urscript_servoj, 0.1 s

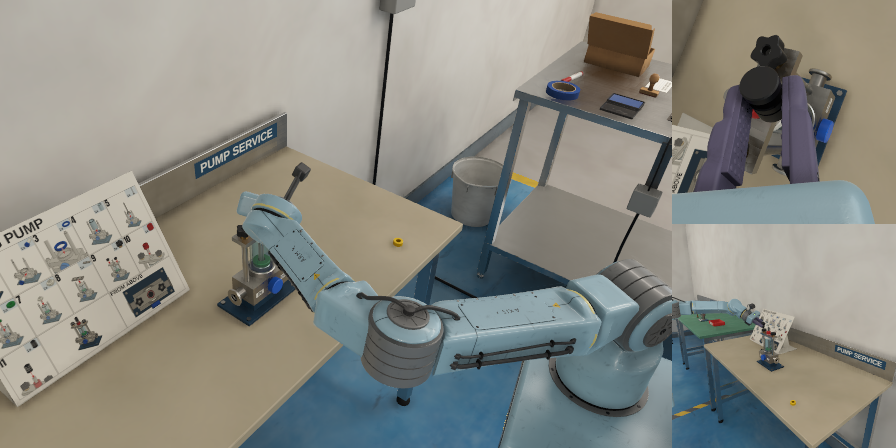R joints -50 84 -88 85 -129 -47 79, 707 -26 1055, 35 -81 -47, -93 -30 -20, 21. Torso joints 595. Base. Camera 220 840 1752, 32 -74 -59, -90 -42 5
servoj([-0.8670, 1.4682, -1.5425, 1.4765, -2.2440, -0.8245, 1.3715])
rq_move(182)
set_torso([0.595])
set_base([0.000, 0.000, 0.0000])

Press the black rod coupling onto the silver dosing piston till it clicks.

servoj([-0.8499, 1.5164, -1.5829, 1.4591, -2.3044, -0.6947, 1.2198])
rq_move(214)
